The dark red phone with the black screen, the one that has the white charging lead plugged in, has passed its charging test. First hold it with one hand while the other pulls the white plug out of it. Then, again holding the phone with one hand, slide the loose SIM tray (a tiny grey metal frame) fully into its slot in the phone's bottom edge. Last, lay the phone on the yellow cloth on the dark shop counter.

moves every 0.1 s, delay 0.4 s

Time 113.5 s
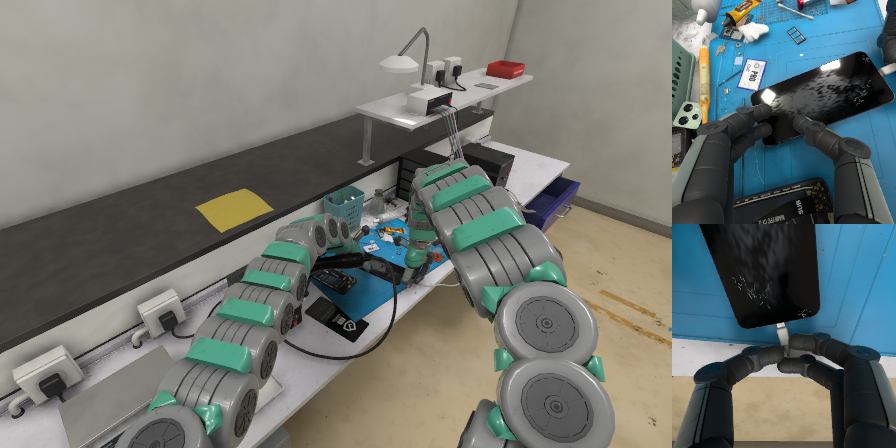C535 R555684438500600500568500573000t500491629i512513632m488500627e546576388 L519677457543578546555518418023t500519644i512479647m488479646e470611366

Rm500502500
Rt500498500i500503500m500503500
R497500502500499500500t500497500i500504500m500503500
R494499503500498500500t500494500i500506500m500508501
R494501504500498500500t500492500i500507499m500513502
R496502503500498500500i500503499m500513503
R497502502t500496500i500500499
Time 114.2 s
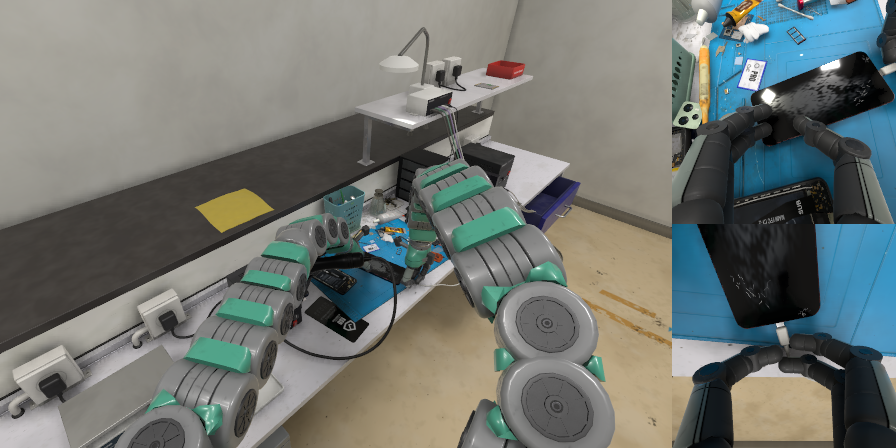C535 R555684438500600500568500573002t500489630i512515632m488502627e546576388 L519677457543578546555518418023t500519644i512479647m488479646e470611366

Rm500507503
Rm500507503
Ri500499500m500507504
Rt500504500i500497500m500500502
Rt500506500i500495500m500495500
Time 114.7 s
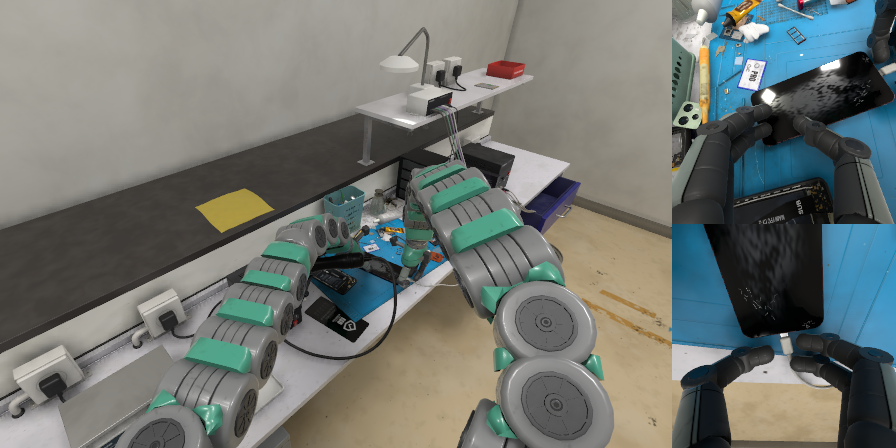C535 R553684439500600500566500575018t500481629i512519631m488514628e545577389 L519677457543578546555518418023t500519644i512479647m488479646e470611366

Ri500495500
Rt500504500i500495500m500495500
Rt500503500i500495500m500495500
Ri500500499m500495500
Rt500503500i500501500m500500499
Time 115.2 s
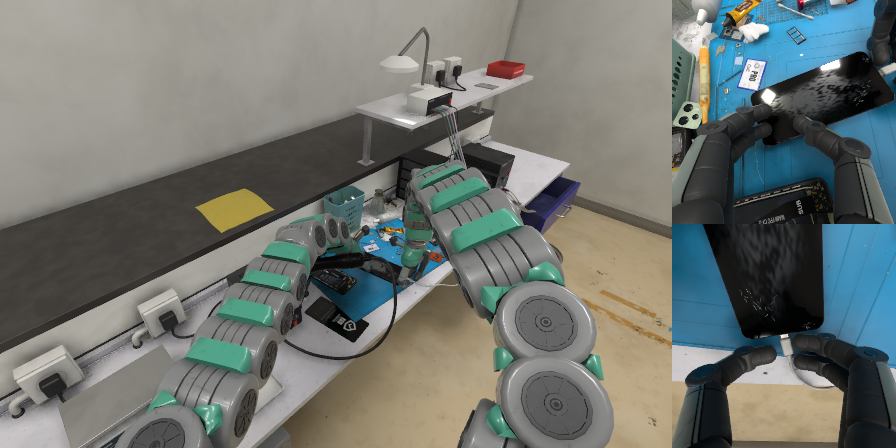C535 R553684439500600500566500575013t500485630i512516631m488516631e545577389 L519677457543578546555518418023t500519644i512479647m488479646e470611366

Rt500503500
Rt500504500
Rt500499500i500499500
Rt500503497i500495498m500495498
Rt500509493i500490495m500490496
Rt500513490i500488493m500487494
